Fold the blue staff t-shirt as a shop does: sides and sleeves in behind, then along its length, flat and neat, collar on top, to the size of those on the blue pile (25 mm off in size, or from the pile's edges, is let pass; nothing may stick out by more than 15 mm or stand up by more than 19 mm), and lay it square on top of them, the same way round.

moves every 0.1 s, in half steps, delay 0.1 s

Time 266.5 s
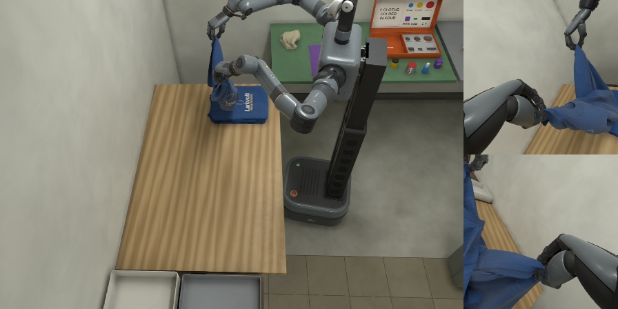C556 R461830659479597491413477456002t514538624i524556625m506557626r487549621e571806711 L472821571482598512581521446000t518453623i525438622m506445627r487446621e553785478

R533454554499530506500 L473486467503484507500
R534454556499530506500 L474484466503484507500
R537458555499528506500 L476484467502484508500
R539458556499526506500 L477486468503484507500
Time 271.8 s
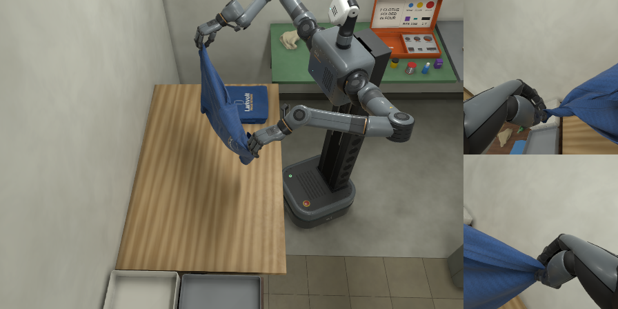C556 R448803602466593485415462463002t514538624i524556625m506557626r487549621e544782693 L512811458466593485585537538000t519453623i525438623m506445627r487446621e636783464

B500500586
B500500586
B500500586
B500500585
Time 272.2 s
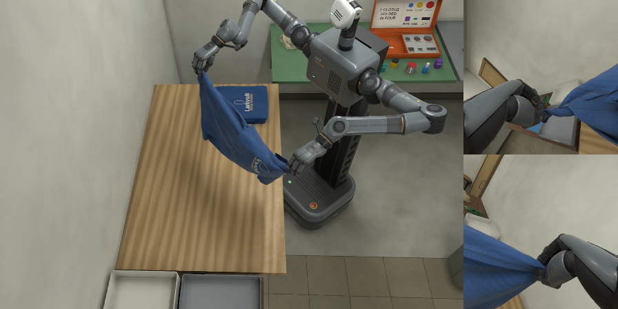C556 R451803559471593476428462442002t515538624i524556625m506557626r487549621e520782671 L549811436471593477572537558000t519453623i525438623m506446627r487446621e668783472

B500500584
B500500582
B500500580
B500500577
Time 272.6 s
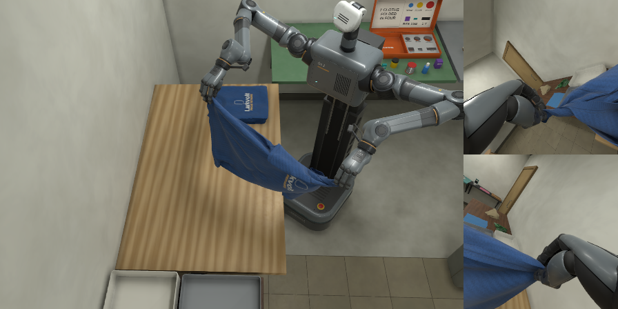C556 R464803518477593470444462426002t515538624i524556625m506557626r487549621e503782644 L589811423477593470556537574000t519453622i525438623m506446627r487446621e695783488

B500500574
B500500569
B500500565
L499498502 B500500560
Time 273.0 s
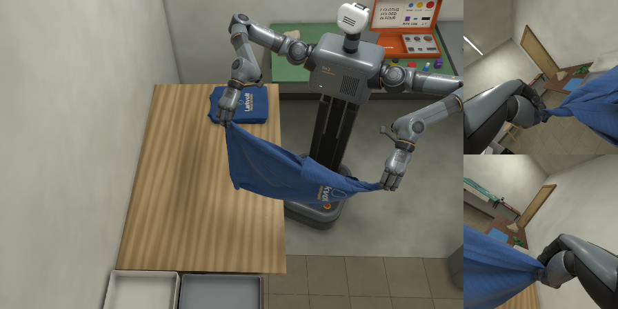C556 R483803487484593466461462416002t516538624i524556625m506557626r487549621e494782617 L626811421484593466538537585000t519453622i525437623m506446627r487446621e716783508

B500500556
B500500550
B500500544
R498498503 B500500538
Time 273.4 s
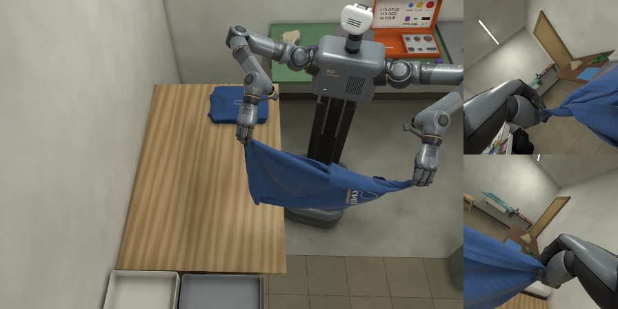C556 R502803466490593464476462411002t516538624i524556625m506557626r487549621e491782596 L653811425490593464524537590000t519453622i525437623m506446627r487446621e728783526

L497498501 B500500532
R496500502 B500500526
B500500519
B500500513
